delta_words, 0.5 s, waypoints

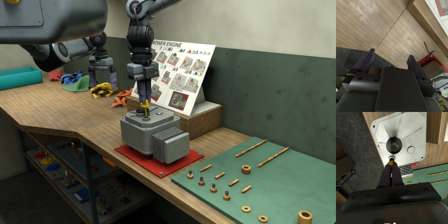R -89 294 948, 0 100 0, 81 0 59, 9. L -304 328 1286, 0 100 0, 94 0 -34, 94. Base. Camera 521, -1 34 94, 100 4 0

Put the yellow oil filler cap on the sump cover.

R down 22 near 1 close 9 L right 0 B500500500
